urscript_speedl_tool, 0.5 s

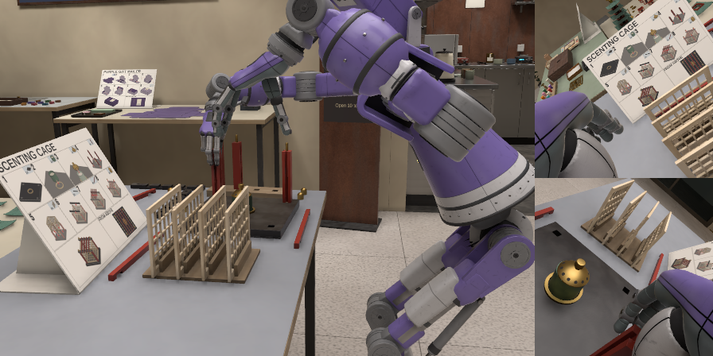R -156 335 1528, -4 100 2, -15 1 -99, 37, tips 15 20 125, 24 73 125, 6 73 125, -10 41 64. L -28 155 952, 0 100 0, 99 0 -17, 96, tips 15 12 123, 21 -106 124, 4 -106 125, -13 -107 122. Base. Camera 481, -1 25 97, 100 2 0

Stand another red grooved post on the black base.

speedl(in_tool([-0.001, -0.001, -0.045, 0.00, 0.02, -0.02]), a=5) # right
rq_move(157) # right
set_thumb([0.000, 0.002, 0.000]) # right
set_index([0.000, 0.000, 0.000]) # right
set_middle([0.000, 0.000, 0.000]) # right
set_ring([0.000, 0.000, 0.002]) # right
speedl(in_tool([0.000, 0.000, 0.000, 0.00, 0.00, 0.00]), a=5) # left
rq_move(0) # left
set_thumb([0.000, 0.000, 0.000]) # left
set_index([0.000, 0.000, 0.000]) # left
set_middle([0.000, 0.000, 0.000]) # left
set_ring([0.000, 0.000, 0.000]) # left
set_base([0.000, 0.000, 0.000])
